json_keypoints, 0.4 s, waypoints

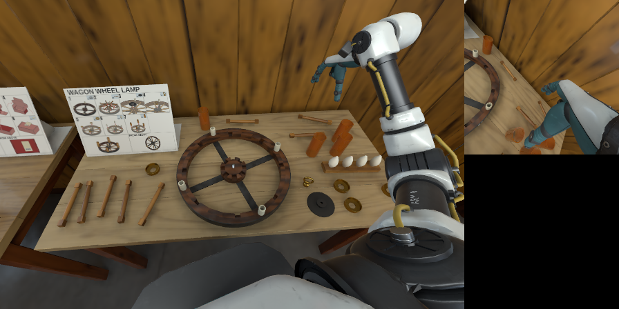R 498 -523 1142, 0 0 -100, 100 0 0, 96, tips 15 -12 123, 24 105 124, 6 106 125, -10 40 66, -21 39 60. Base. Camera 66 -34 1503, 58 -21 -78, -34 -94 0
{"arm": {"points": [497.6, -523.1, 1261.9, 439.8, -522.8, 1141.8, 555.8, -522.9, 1142.0], "thumb": [15.0, -12.3, 123.0], "index": [23.7, 105.4, 124.3], "middle": [6.1, 106.3, 125.3], "ring": [-10.1, 39.8, 66.3], "little": [-21.4, 38.8, 59.6]}, "base": [0.0, 0.0, 0.000]}

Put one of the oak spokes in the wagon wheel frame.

{"arm": {"points": [498.6, -522.3, 1261.9, 440.9, -522.2, 1141.8, 556.9, -522.1, 1142.0], "thumb": [14.9, -12.0, 123.1], "index": [23.1, 105.6, 124.3], "middle": [5.9, 106.3, 125.3], "ring": [-10.2, 39.9, 66.2], "little": [-21.2, 38.7, 59.5]}, "base": [10.2, -61.2, 0.061]}
